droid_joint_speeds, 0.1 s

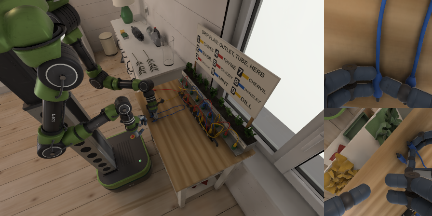R joints -6 -40 143 -18 -103 -45, 271 -210 841, 44 22 -87, 52 72 45, 18, tips 0 -18 129, 12 17 130, -12 17 130. L joints -41 0 98 32 -73 133, 361 -101 758, -7 -1 -100, 6 -100 0, 4, tips 0 10 126, 12 -11 129, -12 -11 129. Torso joints 600. Base. Camera 244 -739 1608, 18 62 -77, 92 -38 -9

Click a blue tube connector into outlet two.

[0.00, 0.00, 0.00, 0.00, 0.00, 0.00, 0.86, 0.000, 0.000, 0.000, 0.000, 0.000, 0.000, 0.000, 0.000, 0.000, 0.00, 0.00, 0.02, 0.00, -0.02, 0.01, 1.00, 0.000, 0.000, 0.000, 0.000, 0.000, 0.000, 0.000, 0.000, 0.000, 0.000, 0.000, 0.000, 0.00]
